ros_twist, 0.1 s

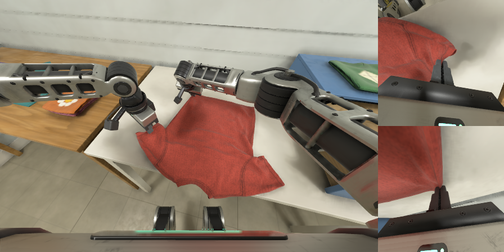R 640 -21 818, 54 -17 -83, 36 93 4, 2. L 392 147 850, 8 -2 -100, 69 73 4, 3. Base. Head 0 52. Camera 116 0 1216, 62 0 -78, 0 -100 0

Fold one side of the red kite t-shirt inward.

right_twist: {linear: {x: -0.005, y: -0.025, z: 0.039}, angular: {x: 0.10, y: -0.05, z: 0.12}}
right_gripper: {position: 0.002}
left_twist: {linear: {x: -0.027, y: -0.077, z: 0.090}, angular: {x: 0.07, y: 0.00, z: 0.37}}
left_gripper: {position: 0.002}
cmd_vel: {linear: {x: 0.000, y: 0.000}, angular: {z: 0.00}}
head: {pan: 0.00, tilt: 0.00}
